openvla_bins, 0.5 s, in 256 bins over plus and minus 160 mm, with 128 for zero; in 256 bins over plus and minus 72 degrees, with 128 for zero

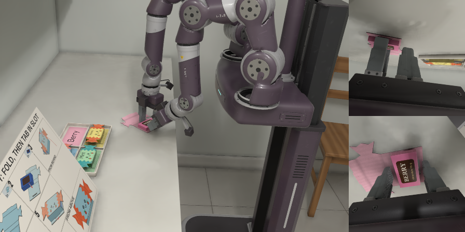R -97 21 1450, -8 89 46, 76 35 -54, 59. L -80 35 1359, -59 39 71, -63 32 -70, 0. Base. Camera 712, 7 -89 -46

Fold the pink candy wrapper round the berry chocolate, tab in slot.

89 94 148 128 128 128 161 126 116 151 128 128 128 0 128 128 128
